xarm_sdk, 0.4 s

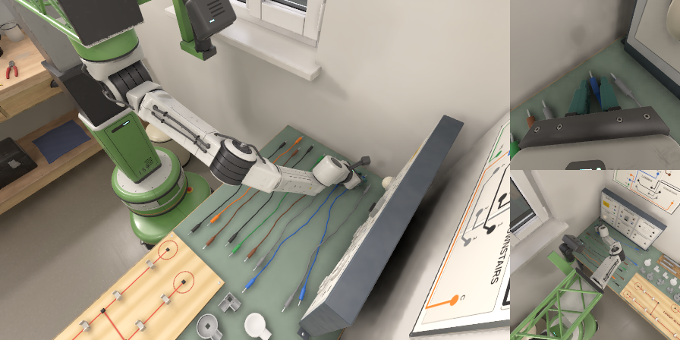R 935 430 878, 36 68 -64, 88 -47 0, 23. Base. Camera 994 -226 1691, -39 43 -81, 76 65 -2
arm.set_servo_cartesian([935.1, 429.9, 878.5, -179.9, -50.0, 61.9])
arm.set_gripper_position(207)
base.move(0.0, 0.0, 0.0)

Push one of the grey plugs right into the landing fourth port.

arm.set_servo_cartesian([928.5, 404.1, 912.3, -179.8, -49.9, 56.0])
arm.set_gripper_position(342)
base.move(0.2, 0.2, 0.0)
